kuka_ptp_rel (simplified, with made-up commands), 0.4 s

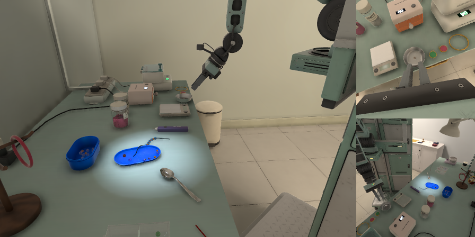R joints -11 43 5 137 155 36 -5, 640 59 726, 45 42 -78, 68 -73 0, 16. Torso joints 566. Camera 0 709 1016, 68 -59 -44, -66 -75 -1

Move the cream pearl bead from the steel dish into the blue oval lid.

PTP_REL {A1 -2.46, A2 6.61, A3 -0.13, A4 -6.26, A5 2.16, A6 1.67, A7 -0.29}
